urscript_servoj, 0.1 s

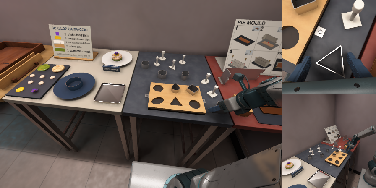R joints -21 -7 -57 130 27 45 -82, 393 -154 29, 40 22 -89, 47 -88 0, 75. Torso joints 353. Base. Camera 3 160 485, 68 8 -72, 12 -99 0
servoj([-0.3579, -0.1240, -0.9879, 2.2722, 0.4657, 0.7828, -1.4313])
rq_move(82)
set_torso([0.353])
set_base([0.000, 0.000, 0.0000])

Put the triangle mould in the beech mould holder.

rq_move(174)
set_base([0.000, 0.000, -0.0005])
